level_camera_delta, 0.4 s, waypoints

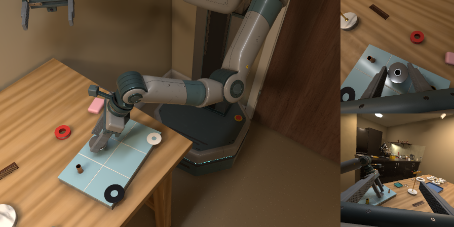R -384 548 840, 21 7 -98, -98 -3 -21, 128. L -236 797 565, -52 85 -6, -11 0 99, 58. Camera 1669, 0 76 65, 100 0 0

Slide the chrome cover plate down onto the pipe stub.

R500500500500500500500 L500508500500500500490
